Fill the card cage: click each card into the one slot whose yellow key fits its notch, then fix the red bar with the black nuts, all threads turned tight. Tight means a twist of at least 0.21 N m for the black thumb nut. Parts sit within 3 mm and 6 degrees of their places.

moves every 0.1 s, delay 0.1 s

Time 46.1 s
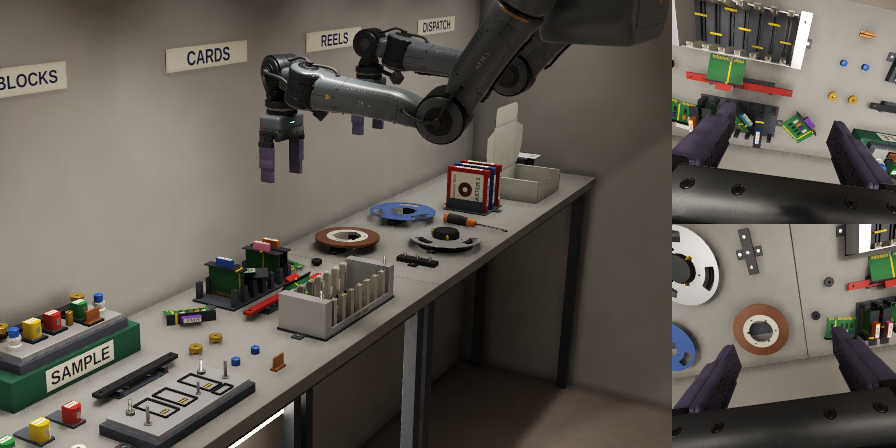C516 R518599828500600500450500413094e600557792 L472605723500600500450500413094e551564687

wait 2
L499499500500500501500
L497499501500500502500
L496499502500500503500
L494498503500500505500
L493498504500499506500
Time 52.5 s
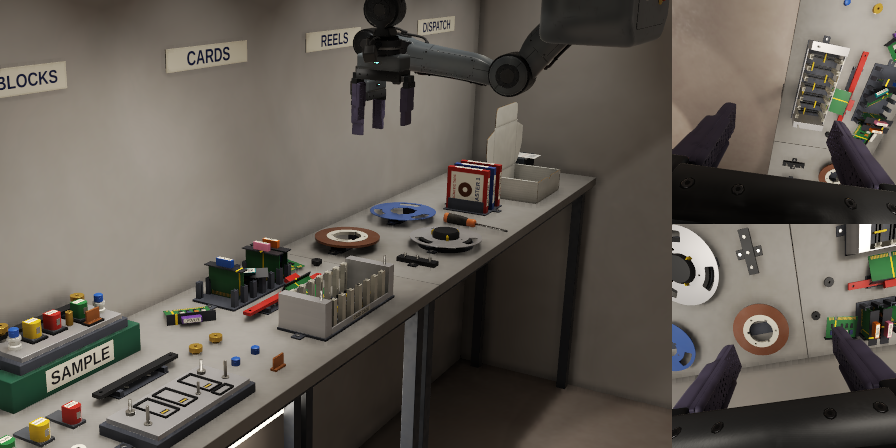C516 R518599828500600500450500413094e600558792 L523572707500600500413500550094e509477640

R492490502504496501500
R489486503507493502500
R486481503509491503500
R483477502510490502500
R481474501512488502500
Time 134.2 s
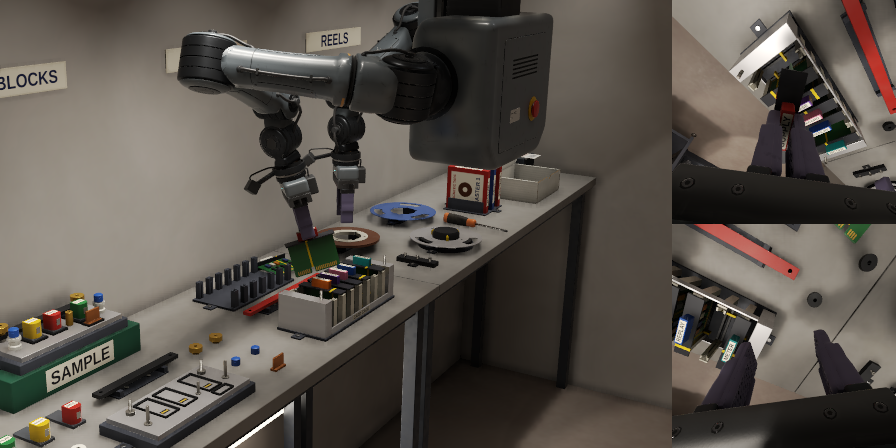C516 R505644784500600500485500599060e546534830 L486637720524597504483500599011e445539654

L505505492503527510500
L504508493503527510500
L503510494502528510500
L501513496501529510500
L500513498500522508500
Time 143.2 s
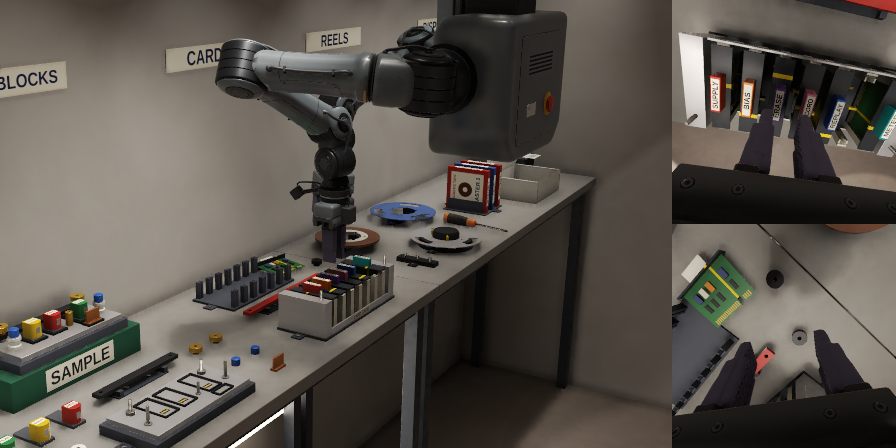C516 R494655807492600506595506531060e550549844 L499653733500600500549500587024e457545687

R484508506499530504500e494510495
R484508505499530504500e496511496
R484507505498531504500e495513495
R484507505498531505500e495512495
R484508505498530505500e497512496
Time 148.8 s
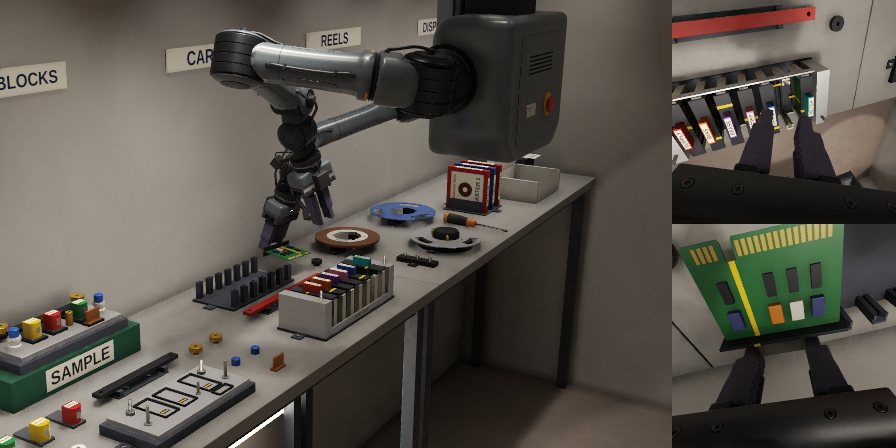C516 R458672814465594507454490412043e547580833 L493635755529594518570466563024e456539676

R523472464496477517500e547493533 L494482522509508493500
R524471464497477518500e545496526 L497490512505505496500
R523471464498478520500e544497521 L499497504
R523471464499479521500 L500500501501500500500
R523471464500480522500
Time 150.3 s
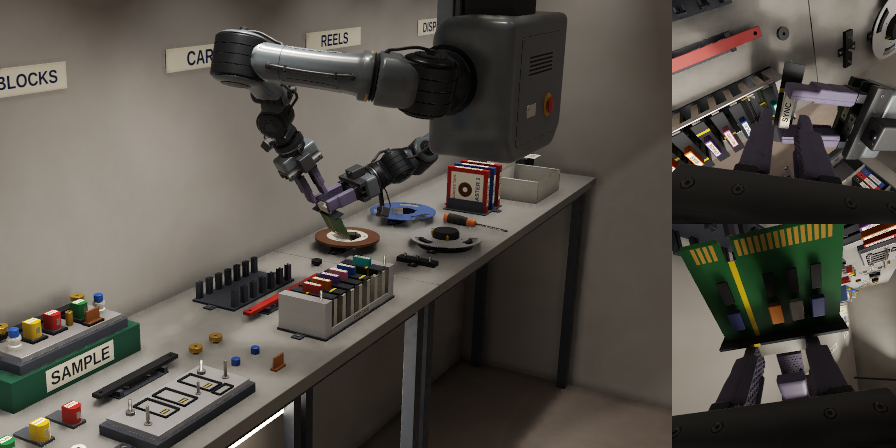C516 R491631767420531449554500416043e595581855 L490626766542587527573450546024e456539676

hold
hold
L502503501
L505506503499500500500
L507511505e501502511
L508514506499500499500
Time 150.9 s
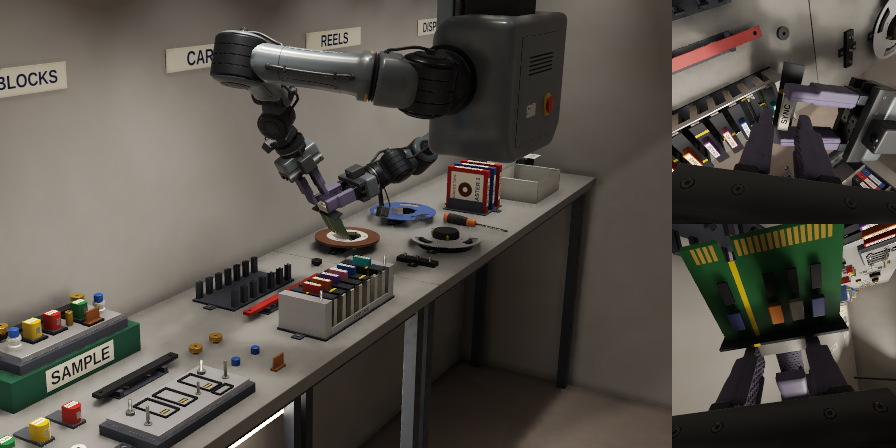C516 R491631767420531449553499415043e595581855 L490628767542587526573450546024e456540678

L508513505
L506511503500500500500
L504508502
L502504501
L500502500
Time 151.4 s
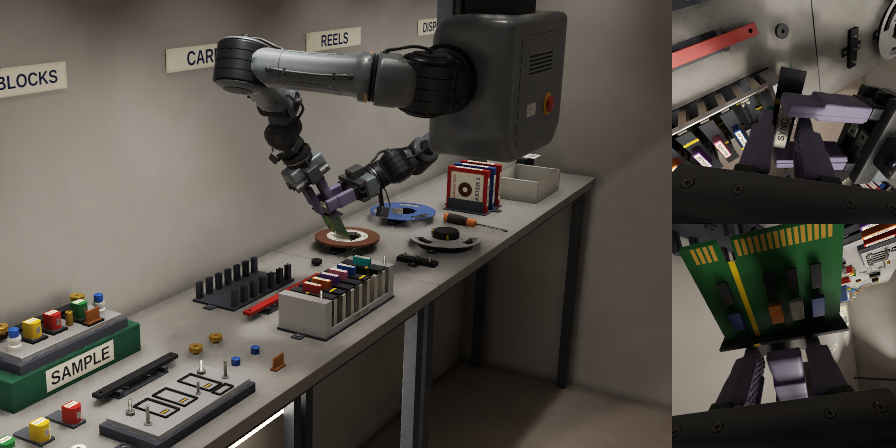C516 R491631767420531449553499415043e595581855 L494634769543587526573450547024e456543682

hold
L500500500
L500500500500500500476
L500500500
hold
hold
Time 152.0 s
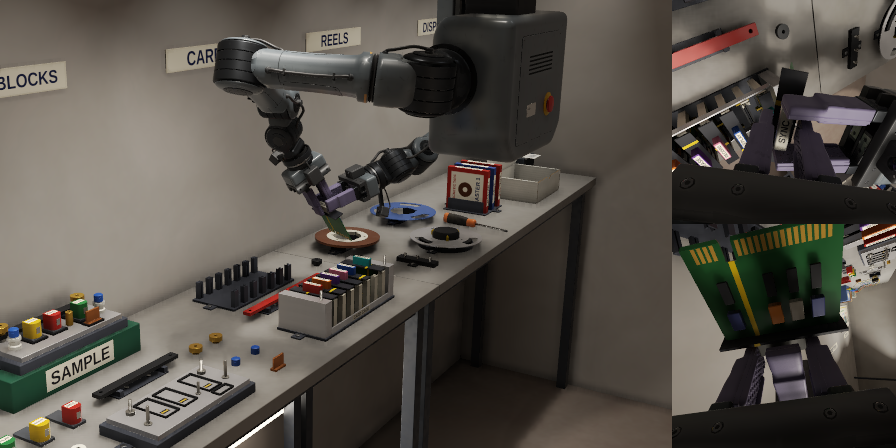C516 R491631767420531449553499415043e595581855 L494635769543587526573450547023e456543682

hold
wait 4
R500500500500500501517
hold
R500500500500500500500
hold
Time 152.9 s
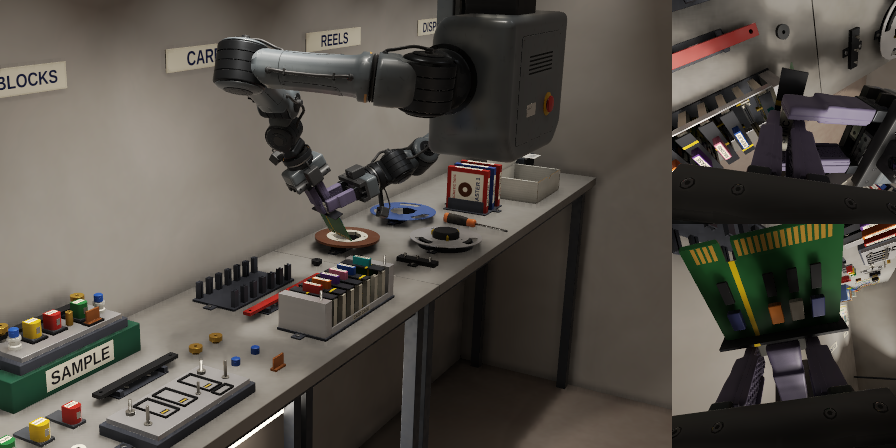C516 R491631767420531449553500416043e595581855 L494635769543587526573450547011e456543682

hold
hold
R501500500
R506498503
R512496508500500499500
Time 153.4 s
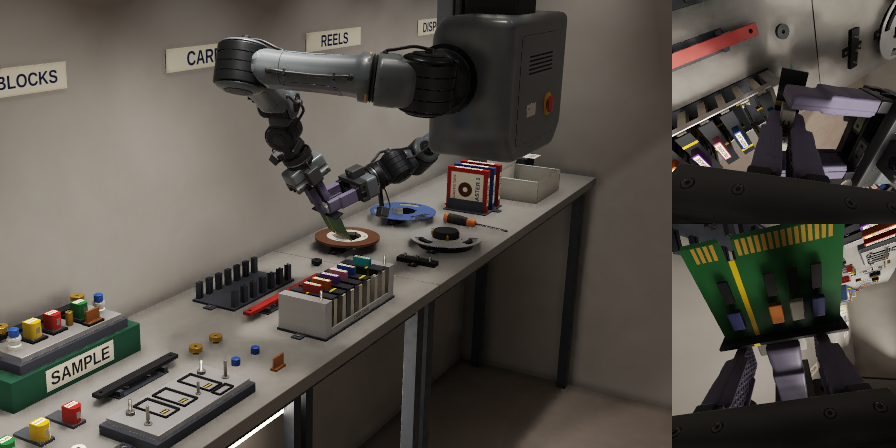C516 R491631767420531449553500416060e595581855 L494635769543587526573450547011e456543682

R519496513503500496500
R522497517506499492500 L501500500
R520503520511498485500 L504500497497498502500
R516510522515498479500 L509501493494494505500
R513514523517498476500 L515502487490490508500
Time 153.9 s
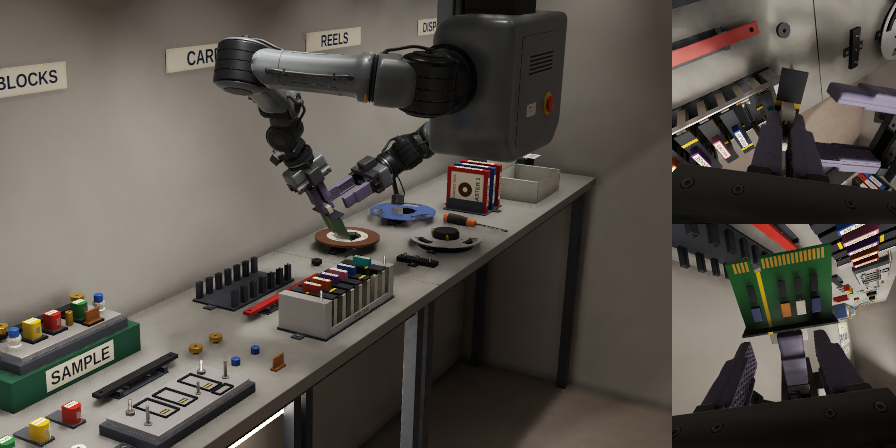C516 R501630775425546452555501416060e604572858 L495635768542588525573452548011e456543683

R512516523518498475500e469474507 L521503481487486511500
R512515524517498476500e460475503 L525503479486483514500
R512514525517497476500 L525504479486482516500
R513514525517497475500 L520512481487482516500
R513512525517497475500 L514520485489483515500
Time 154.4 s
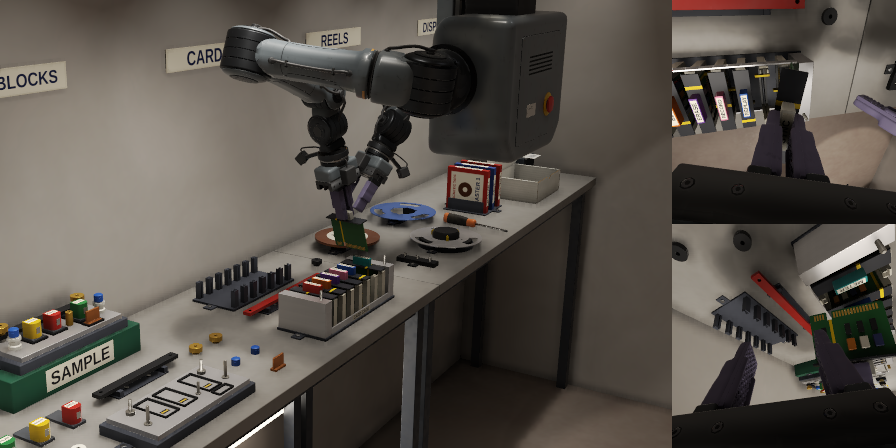C516 R508638788456585471560504420060e589558860 L507637759516598510563482576011e460538695

R513511524516497475500 L508520491493489509500
R512510522514498477500e452484484 L503515497497495504500e509506517
R508507515511498483500e461483485 L499508499
R506504510507498489500e473483488 Le501499501
R503502505504499494500 L500500500
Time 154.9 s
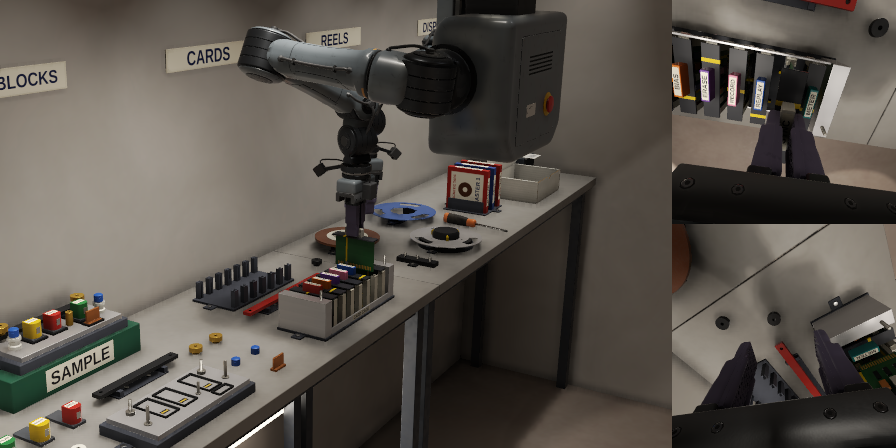C516 R514644800495600496564501423060e564550853 L511645755500600500550500587011e465540709

hold
hold
R500500500
hold
L501502500
L501505500500499500500
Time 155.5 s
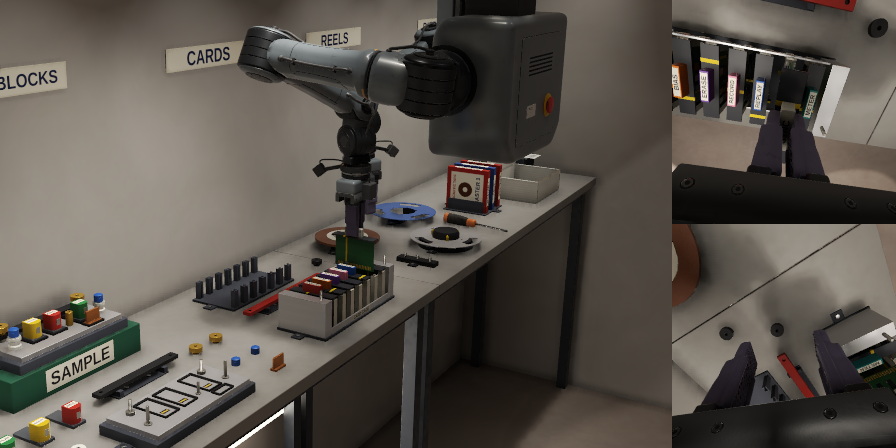C516 R514644802500600500565500424060e561547851 L511645755500600500550500587011e465540709

L501510500
L500514500
L500519500
L500522500
L500524500
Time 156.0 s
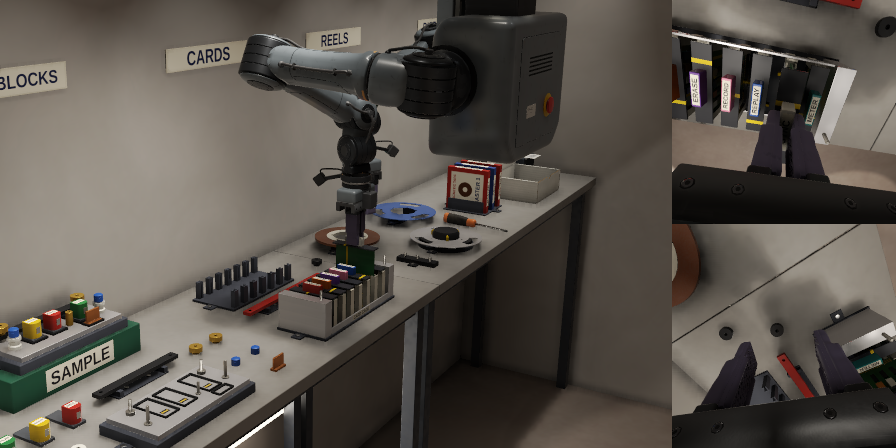C516 R514644802500600500565500424060e561547851 L511652755500600500549500587011e466545711

L500525500
L500523500
L500519500
L500516500
L500513500
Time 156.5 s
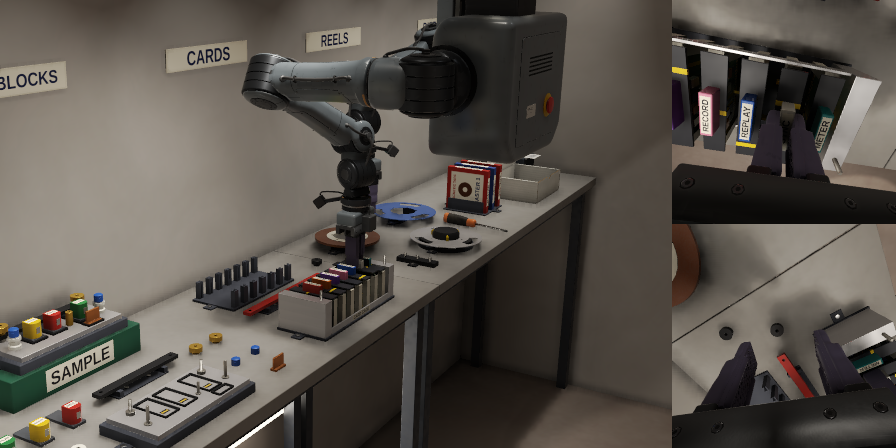C516 R514644802500600500565500424060e561547851 L511665755500600500549500587011e467555712

L499514500
L499516500
hold
hold
L500516500
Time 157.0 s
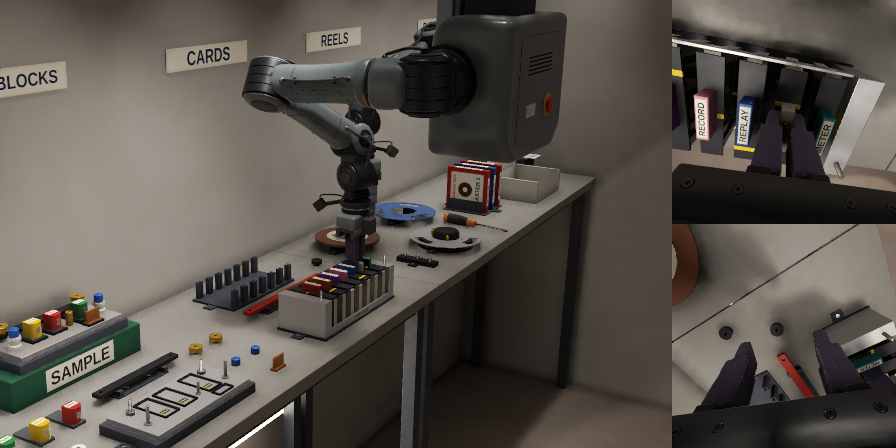C516 R514644802500600500565500424060e561547851 L511666755500600500549500587011e467555712

hold
L500514500
L500508500
L500502500
L500500500
L500498500
hold
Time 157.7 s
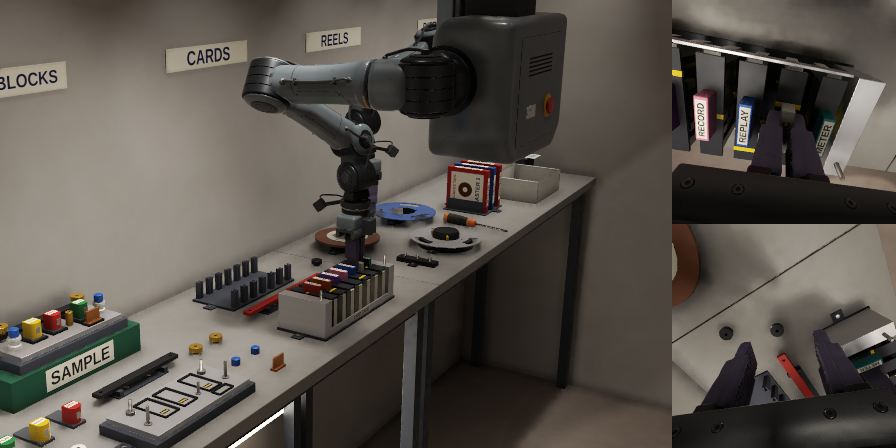C516 R514644802500600500565500424060e561547851 L511666755500600500549500587011e467556712

L500498500500499500500
hold
hold
L500498500500499500513
hold
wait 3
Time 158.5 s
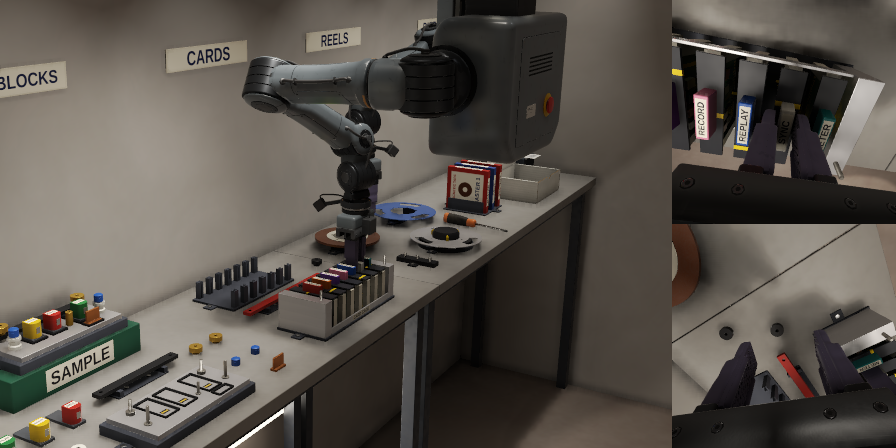C516 R514644802500600500565500424060e561547851 L511665755500600500549500587024e467555712

hold
R497503498500499500480 L500496500e500493501
R492508495500497500500 L499488500
R483516491500494500500 L495479498500495500516
R474525486500491500500 L488470494500486500500
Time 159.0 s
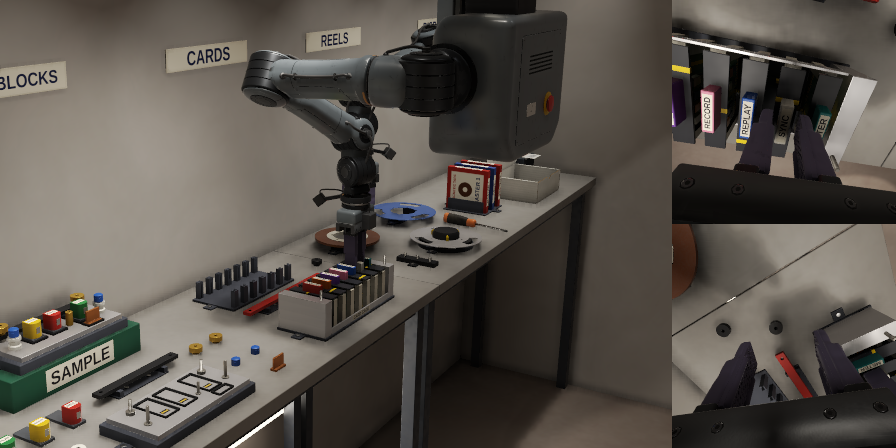C516 R512646800500600500567500426058e559548850 L511661755500600500548500588024e467552712

R468530482500489500500 L476472488500479500500
R465533480500487500500 L462485483500474500500
R465533480500487500500 L455495480499471500500
R466532481500488501500 L453499478499470500500
R473527486500490501500e476514473 L453500478500470500500e488497459
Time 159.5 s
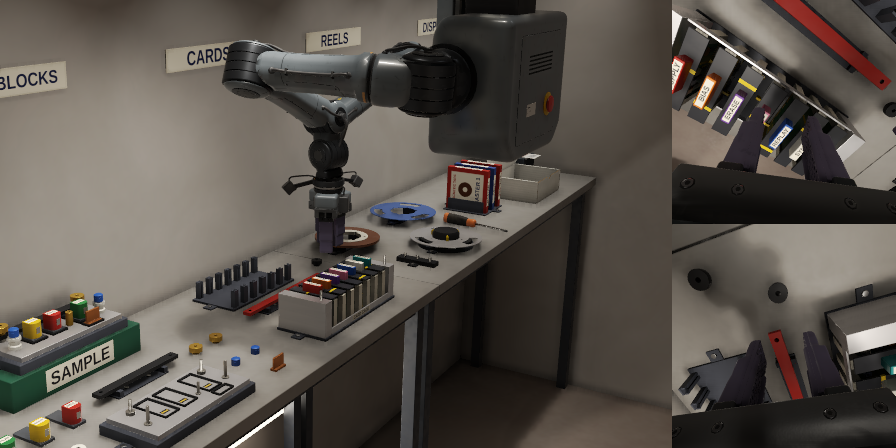C516 R494664790501600500582499443040e542558836 L493652746500600500503500600040e459546695

R485521492500494501500 L454501478500470500500
R494513497 L454501480500471500500
R499506500500499500500 L454502480500471500500
L455508479500470500500
L457517480500471501500
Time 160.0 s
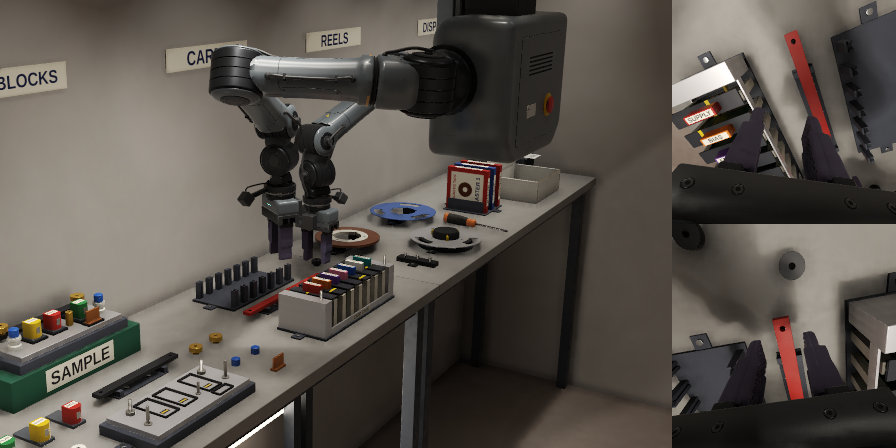C516 R488672786501600500587499450040e535563827 L467653734501600500448500585040e455546673

L467528485499472501500e500516490
L480537491500472500500e501521498
L490536496500478500500
L496528498500488501500
L499516500500495501500
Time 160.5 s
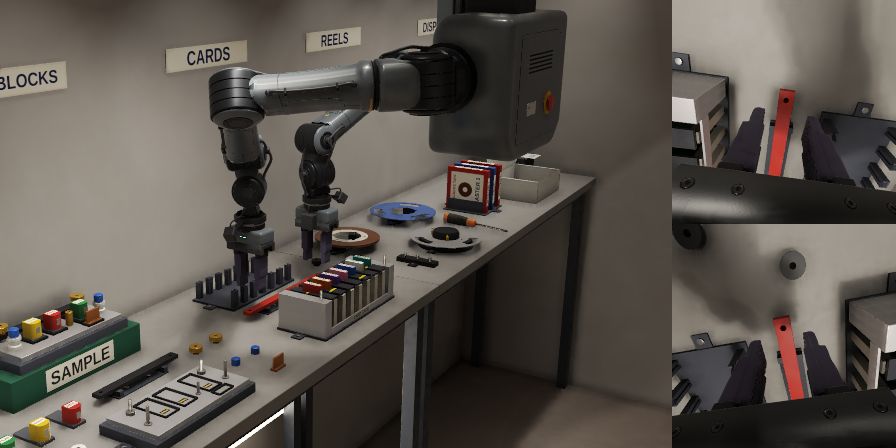C516 R488672786500600500587499450040e535563827 L455669727501600499414501552040e456556667

R500500500 L500506500
L500501501
hold
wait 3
L499499500
hold
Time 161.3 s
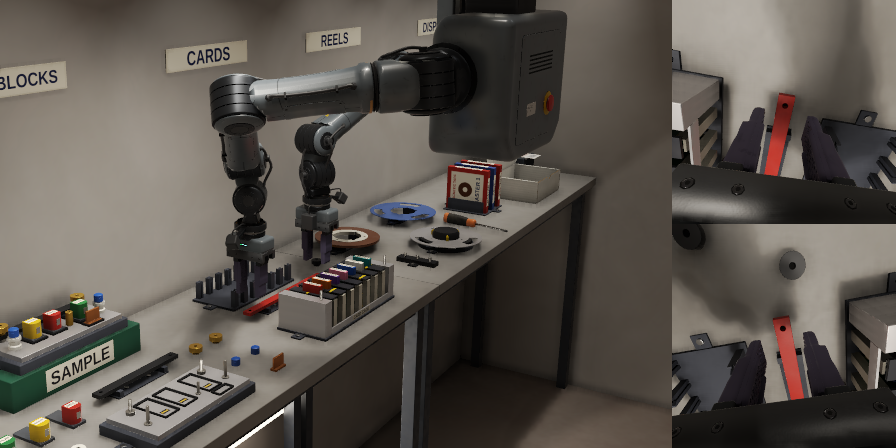C516 R488672786500600500587499450040e535563827 L454672727500600499413500550040e456559668

hold
hold
R500504500 L500504500
R500509500 L500509500501500500500
R500515500501501501500 L501516500
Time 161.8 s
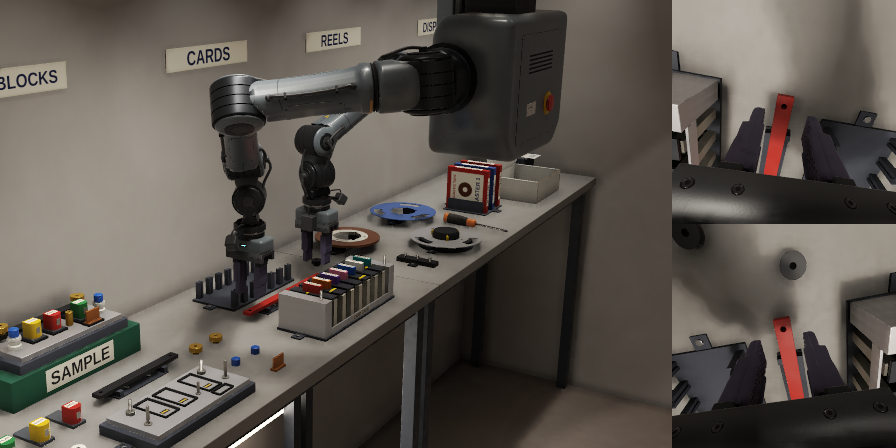C516 R488673786500600500587499450040e535563827 L454673727500600500413500550040e456559668

R500519500 L500520500
R500519500 L500519501
R500515500 L500515501
R500510500 L500510500
R500506500 L500506500
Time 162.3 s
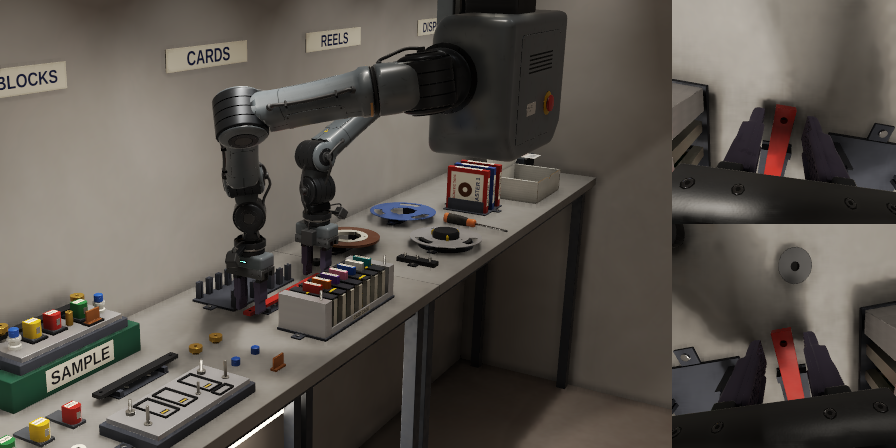C516 R488682786500600501586501450040e535569824 L454682727500600500413500550040e457565670

hold
hold
R500500500500500500460 L500500500500500500460
hold
hold
hold
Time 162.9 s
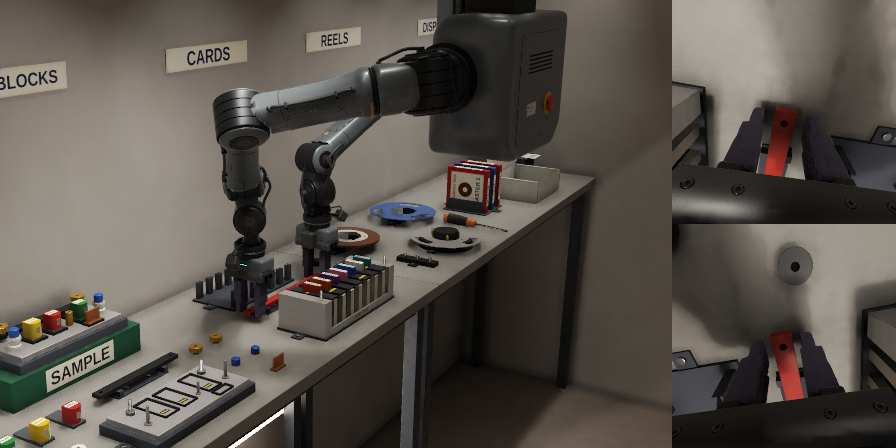C516 R488683786500600501586501450027e535570824 L454683727500600500413500550040e457566670

hold
hold
hold
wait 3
R500497500 L500497500
R500493500 L500493500
